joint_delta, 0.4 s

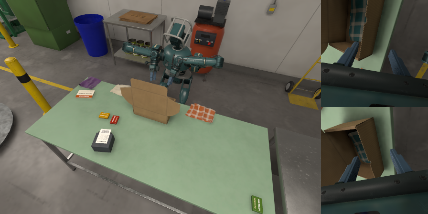R joints 120 39 -91 124 -91 83 -6, 421 -89 993, 52 11 -85, -85 -1 -52, 70. L joints 130 36 -101 123 92 -72 -3, 419 65 994, 52 -17 -84, -85 0 -53, 70. Torso joints 246. Base. Camera 1445 368 1857, -63 -23 -74, -37 93 2

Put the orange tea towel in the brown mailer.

R509499490499504493500500 L500501500500500500499500 B497536501
